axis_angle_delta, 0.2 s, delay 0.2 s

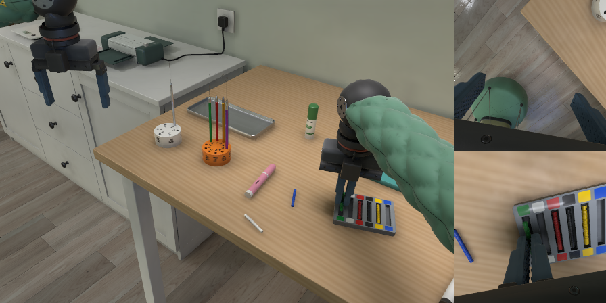R 636 -690 833, 0 0 -100, -20 -98 0, 5. L 705 -137 990, 0 0 -100, 0 -100 0, 110. Camera 40 -518 1338, 82 9 -56, 10 -99 0

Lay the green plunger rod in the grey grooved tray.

right position: 0.0 0.0 -0.8; gripper: 0.0
left position: 0.0 0.0 0.0; rotation: -0.73 -0.69 -0.04 0.1
